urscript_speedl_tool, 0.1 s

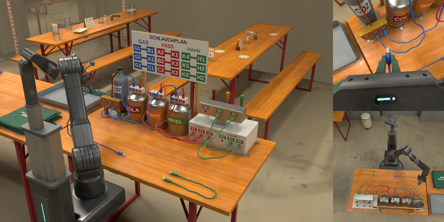R -455 844 2059, 35 90 25, 60 0 -80, 14. Base. Camera 1099, 0 43 90, 100 1 0

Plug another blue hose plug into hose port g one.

speedl(in_tool([-0.045, -0.130, 0.236, 0.31, 0.05, -0.52]), a=5)
rq_move(255)
set_base([0.000, 0.000, 0.00])
